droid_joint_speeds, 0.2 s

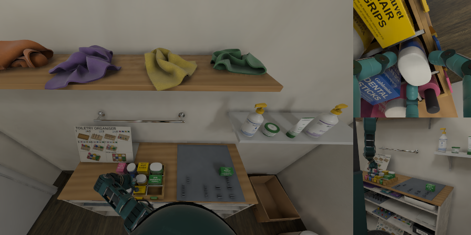R joints -65 23 63 -34 -95 -68, 303 357 65, -2 11 -99, -70 71 9, 53, tips 0 -33 152, 30 17 152, -32 18 153. Torso joints 805. Base. Head 8 44. Camera 112 12 924, 71 10 -69, 14 -99 0

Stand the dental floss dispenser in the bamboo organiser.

[0.00, -0.06, 0.48, -0.03, -0.34, -0.23, 0.64, 0.000, 0.000, 0.000, 0.000, 0.000, 0.000, 0.000, 0.000, 0.000, 0.000, 0.000, 0.000, 0.00, 0.00, 0.00]
